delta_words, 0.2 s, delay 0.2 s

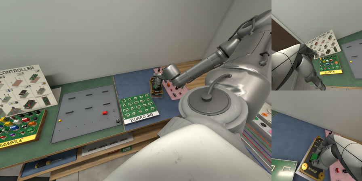R 160 564 552, -16 98 -9, 4 10 99, 11, tips 15 32 134, 16 69 135, 7 49 68, -11 47 60. L -600 226 109, 0 100 0, 63 0 -77, 104, tips 9 10 133, 25 -112 135, 6 -113 135, -11 -113 131. Base. Head -39 48. Camera 644, 0 75 66, 100 0 0

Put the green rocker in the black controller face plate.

R left 4 down 4 near 2 tipaway 4 tipright 6 close 11t500514496i502487496m500500500r500500500 L away 1 tipaway 0 B500500500 E501500
